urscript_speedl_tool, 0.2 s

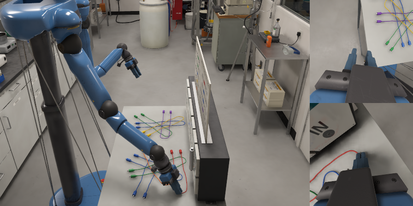R 85 1077 1047, 45 86 -23, -46 0 -89, 2. L -143 873 1976, 47 87 -17, -34 0 -94, 28. Base. Camera 1094, -1 49 87, 100 3 0

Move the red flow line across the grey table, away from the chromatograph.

speedl(in_tool([0.010, -0.002, -0.020, 0.01, -0.11, 0.03]), a=5) # right
rq_move(255) # right
speedl(in_tool([0.000, 0.000, 0.000, 0.00, 0.00, 0.00]), a=5) # left
rq_move(180) # left
set_base([0.000, 0.000, 0.00])
